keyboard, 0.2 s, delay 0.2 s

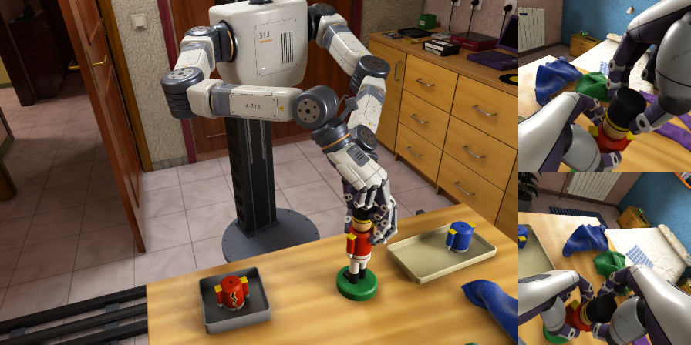R 172 473 608, 0 100 0, 75 1 -66, 33, tips 14 22 124, 24 70 125, 6 70 125, -10 40 61, -21 39 55. L 177 544 612, -50 61 -61, -77 0 64, 41, tips 16 -18 124, 25 -74 125, 6 -73 125, -10 -43 56, -22 -41 51. Base. Camera 697, -4 53 85, 100 7 0

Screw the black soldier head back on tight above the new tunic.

R> e23 x15 thumb 0 -3 1 index 0 2 1 middle -1 2 1 ring 0 0 -2 little 0 1 -1 L> x14
